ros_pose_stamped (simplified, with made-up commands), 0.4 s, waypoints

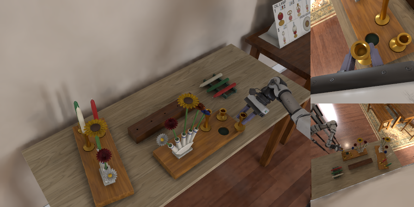R 557 361 131, 17 69 -71, 97 -23 0, 32. Base. Camera 56 1245 1202, 56 -42 -72, -60 -80 -1
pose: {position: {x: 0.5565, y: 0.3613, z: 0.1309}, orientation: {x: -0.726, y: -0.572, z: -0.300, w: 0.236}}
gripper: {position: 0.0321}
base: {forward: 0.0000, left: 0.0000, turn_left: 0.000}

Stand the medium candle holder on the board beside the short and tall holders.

pose: {position: {x: 0.5839, y: 0.3941, z: 0.1207}, orientation: {x: -0.726, y: -0.572, z: -0.301, w: 0.236}}
gripper: {position: 0.0004}
base: {forward: -0.0001, left: 0.0002, turn_left: 0.000}
